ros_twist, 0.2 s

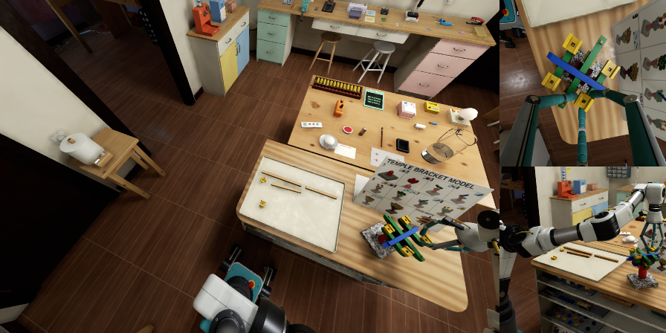R 616 -546 211, 1 0 -100, 82 -57 1, 28, tips 0 -18 199, 20 10 199, -19 9 199. Base. Camera 219 23 933, 41 25 -88, 50 -87 -1

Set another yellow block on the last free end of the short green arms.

twist: {linear: {x: 0.011, y: -0.031, z: -0.045}, angular: {x: -0.02, y: -0.01, z: -0.09}}
gripper: {position: 0.014}
thumb: {thumb_x: 0.000, thumb_y: 0.005, thumb_z: -0.003}
index: {index_x: 0.000, index_y: 0.000, index_z: 0.000}
middle: {middle_x: 0.000, middle_y: 0.000, middle_z: 0.000}
cmd_vel: {linear: {x: 0.000, y: 0.000}, angular: {z: 0.00}}
